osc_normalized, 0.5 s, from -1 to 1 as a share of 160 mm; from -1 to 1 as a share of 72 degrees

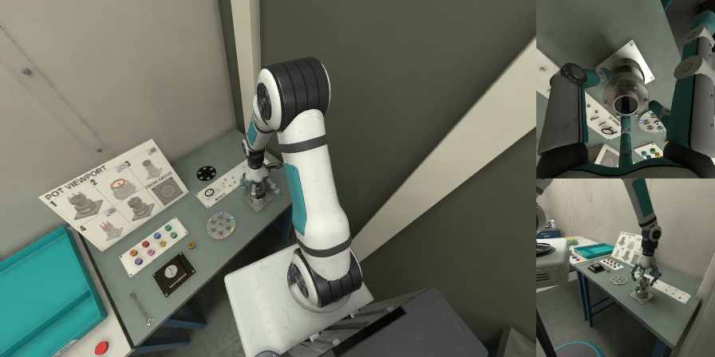R 519 -13 113, 0 0 -100, -37 93 0, 80, tips 0 -48 147, 109 -35 133, 28 39 147, -28 39 147, -107 -35 134. Camera 10 157 885, 55 -24 -80, -40 -92 0

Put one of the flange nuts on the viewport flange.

[0.002, -0.006, 0.025, 0.000, 0.000, 0.000, -0.01, 0.000, 0.000, 0.000, 0.010, 0.000, -0.009, 0.000, 0.000, 0.000, 0.000, 0.000, 0.000, -0.008, -0.001, -0.005]
